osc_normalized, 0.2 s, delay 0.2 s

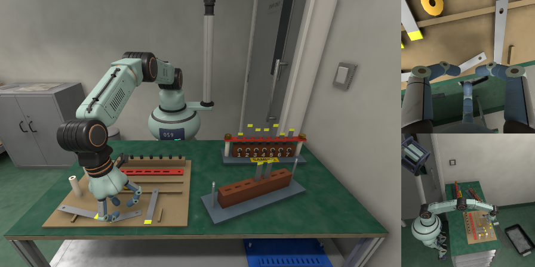R 664 -69 46, -4 13 -99, 65 75 7, 31, tips 0 -24 133, 20 12 133, -20 11 133. Base. Camera 1040 156 493, -88 1 -47, 1 100 0

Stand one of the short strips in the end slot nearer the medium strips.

[0.001, 0.000, -0.003, 0.001, 0.004, -0.001, 0.57, 0.000, 0.000, 0.000, 0.000, 0.000, 0.000, 0.000, 0.000, 0.000, 0.000, 0.000, 0.000]
